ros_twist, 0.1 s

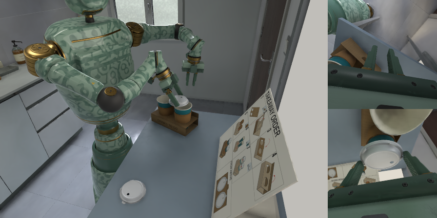R 405 145 160, 44 19 -88, -41 91 -1, 92. L 352 343 148, -8 -8 -99, 80 59 -11, 25. Base. Camera 880 -555 628, -53 66 -53, 80 60 -5

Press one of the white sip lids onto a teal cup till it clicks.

right_twist: {linear: {x: 0.001, y: -0.006, z: -0.005}, angular: {x: 0.00, y: 0.00, z: 0.00}}
right_gripper: {position: 0.086}
left_twist: {linear: {x: 0.000, y: 0.000, z: 0.000}, angular: {x: 0.00, y: 0.00, z: 0.00}}
left_gripper: {position: 0.025}
cmd_vel: {linear: {x: 0.000, y: 0.000}, angular: {z: 0.00}}
